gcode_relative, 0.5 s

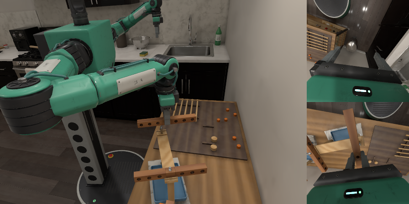R 459 -371 1092, 0 0 -100, -16 99 0, 19. L 381 502 1240, 0 0 -100, 0 100 0, 110. Base. Camera 485 -936 1504, -11 86 -51, 99 8 -8

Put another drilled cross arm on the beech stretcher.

T1 G91 G1 X-2.5 Y-5.6 Z1.1 A0.0 B-0.1 C0.3 S0.0
T2 G91 G1 X0.3 Y-0.1 Z-0.1
